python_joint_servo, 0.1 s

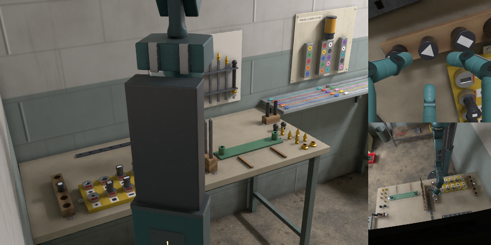R joints -33 27 86 -23 -81 -145, 514 233 113, -2 -1 -100, -100 8 2, 54, tips 0 -35 152, 30 17 152, -31 18 152. Torso joints 731. Base. Camera -1087 -334 990, 87 25 -42, 26 -96 -3
arm.servo_j([-0.580, 0.465, 1.503, -0.409, -1.416, -2.533])
arm.gripper.move(0.054)
arm.move_thumb(0.000, -0.035, 0.152)
arm.move_index(0.030, 0.017, 0.152)
arm.move_middle(-0.031, 0.018, 0.152)
torso.move(0.731)
base.move(0.000, 0.000, 0.000)

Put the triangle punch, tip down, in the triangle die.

arm.servo_j([-0.534, 0.429, 1.542, -0.258, -1.327, -2.764])
arm.move_thumb(0.000, -0.034, 0.152)
arm.move_index(0.031, 0.018, 0.152)
